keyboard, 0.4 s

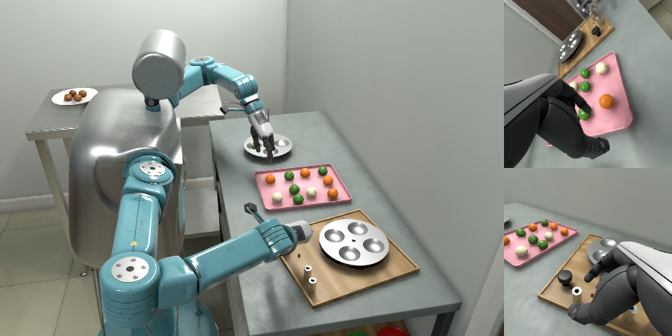R 68 713 790, -26 79 56, 91 0 41, 26, tips 15 18 124, 15 76 126, 6 43 75. L 26 711 1208, 7 100 5, -56 0 83, 31, tips 15 -15 125, 15 -78 126, 6 -44 74. Base. Camera 793, -1 54 84, 100 2 0

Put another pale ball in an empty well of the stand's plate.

R> x1 L> d19 f7 s87 k2 q3 j2
